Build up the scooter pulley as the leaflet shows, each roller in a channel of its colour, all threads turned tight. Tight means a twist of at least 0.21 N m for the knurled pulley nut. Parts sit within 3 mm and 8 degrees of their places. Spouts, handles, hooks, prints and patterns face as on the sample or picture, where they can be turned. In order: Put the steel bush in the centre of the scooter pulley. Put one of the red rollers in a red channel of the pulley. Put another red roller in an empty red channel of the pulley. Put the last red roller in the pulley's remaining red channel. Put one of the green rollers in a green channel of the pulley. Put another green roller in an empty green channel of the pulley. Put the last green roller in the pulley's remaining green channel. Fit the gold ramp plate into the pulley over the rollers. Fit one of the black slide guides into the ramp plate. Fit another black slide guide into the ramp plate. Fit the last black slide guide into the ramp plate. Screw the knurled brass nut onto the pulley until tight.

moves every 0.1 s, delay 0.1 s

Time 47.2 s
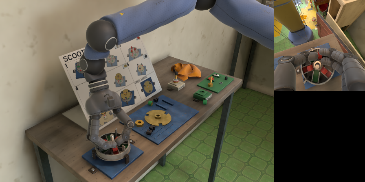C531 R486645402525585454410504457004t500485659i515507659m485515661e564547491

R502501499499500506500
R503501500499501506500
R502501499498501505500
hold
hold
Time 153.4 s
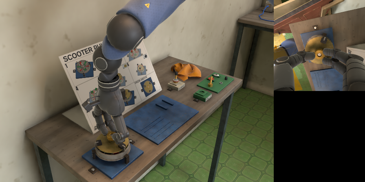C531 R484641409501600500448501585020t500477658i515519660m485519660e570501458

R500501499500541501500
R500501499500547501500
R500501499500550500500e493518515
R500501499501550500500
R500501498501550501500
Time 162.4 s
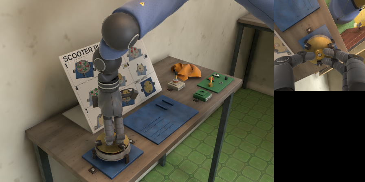C531 R484641409501600499506499400019t500477658i515519660m485518660e565522476

R501502499500550500500e494519509
R501502499500549500500
R501502498500549500500
R501502498500548500500e495516506
R502502498500545500500e498503500
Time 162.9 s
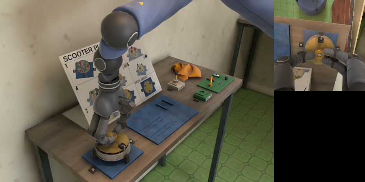C531 R484641409500600499425500434019t500477658i515519660m485518660e563531480

R502502498501541500500e502486491
R502501498501530500500t500504499i500496498m500496498e504481489
R502501498500515500500t500499500i500499500m500499500
Rt500498500i500501500m500501500
R501500498t500496500i500503500m500503500
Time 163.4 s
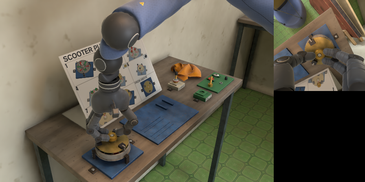C531 R484641409500600500402500481019t500477658i515520660m485519661e564525478

R501500498500492500500t500496500i500504500m500504500
R500500498500478500500t500498500e501493495
R500499499500464500500m500504500
R500498499500456500500e502486490
R500499499500452499500t500501501
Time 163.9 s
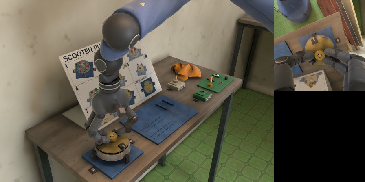C531 R485642409500600499417500445027t500474658i515524660m485523661e566520475

R499499499500450499500
R499499499500450500500m500500499e503485488
R500499499500450500500
R500498499500450500500e504484486
R500499499500450500500
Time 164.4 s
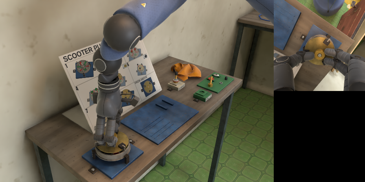C531 R484642409501600500496500400027t500474659i515524660m485524660e568511468

R500499498500451500500e503485485
R500499498500451500500
R500499498500450500500e502485483
R500499498500449499500
R500498498500449499500
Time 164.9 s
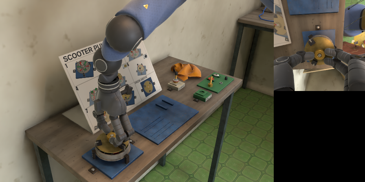C531 R484642409501600500579499439027t500474659i515524660m485524660e570502458

R500498499500449500500e504486481
R501499499500448500500
R501499498500448500500e504485479
R500499498500448500500
R501499498500448500500e503487477
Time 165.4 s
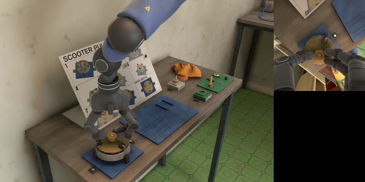C531 R484642409501600500595499531027t500474659i515524660m485524660e572493446

R501499499500448499500
R501498499500448499500
R501498500499448500500e503489477
R501499499499448500500
R501499499500448500500
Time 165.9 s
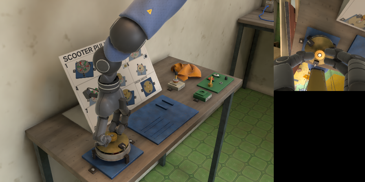C531 R485642409501600500526500597027t500474659i515524660m485524660e574486432

R501499499500449500500
R500498500500455500500e499499493
R500499500500463500500t500503500i500497500m500497501e497506513
R500500500500477500500t500505500i500495500m500490501e496509520
R501502500i500495500m500495500e495509516
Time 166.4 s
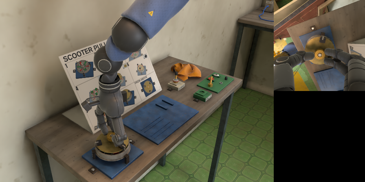C531 R485642409500600500447501585025t500476659i515522660m485523660e574486431

Rt500499500i500495500m500494500e496506509
Ri500498500m500499499
Rt500502498i500498499m500496498
Rt500507497i500496498m500495497
Rt500509496i500494497m500493496
R502501498e496504505
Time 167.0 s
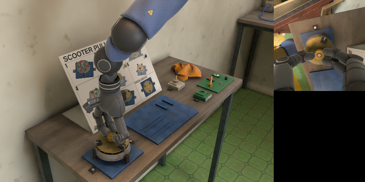C531 R485642409500600500444500583020t500476658i515519660m485519661e574486433

R502501498500502499500t500509497i500493497m500492497e496507512
R502502498500514499500e493517531
R502502498500529500500m500491496e492524542
R501502498500541500500
R501502498500549500500
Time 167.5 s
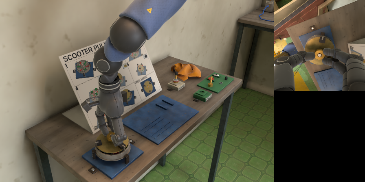C531 R485642409501600500469501595020t500477658i515519660m485519661e572493447

R501502497500553500500
R501502498500553500500
R501502498500553500500e492519520
R501502498500552500500
R500502498501551500500
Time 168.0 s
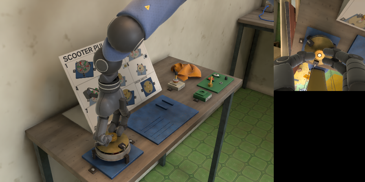C531 R484642409501600499561500579020t500477658i515519660m485519661e570502459

R500502498501551500500
R500502498500551500500e493520517
R500502498500551500500
R501502498501551500500
R501502498501551500500e494520514
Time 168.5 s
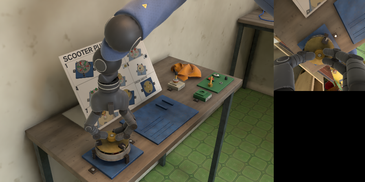C531 R484642409501600499600499497020t500477658i515519660m485519661e567512468

R501502499500551501500
R501501499500548501500
R501501499500545500500e496510505
R501501499500545500500i500492496
R501501498501548500500e495513507
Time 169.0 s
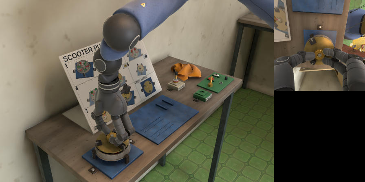C531 R484642409501600499561499421020t500477658i515519660m485519661e566519473

R501501499500550500500
R501501499500550500500e494518509
R502501499500551500500
R502501498501551500500
R502501498501550500500e495517507
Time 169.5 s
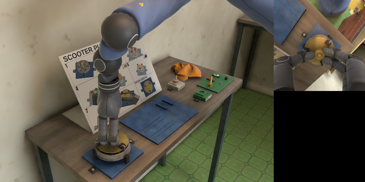C531 R484642409500600499473499404020t500477658i515519660m485519661e563528479

R502501498500548500500
R503501498500548500500e496516507
R503501498500547500500e497507502
R502501498501542500500e501489494
R502501498501533500500t500505498i500495497m500494497e504480489
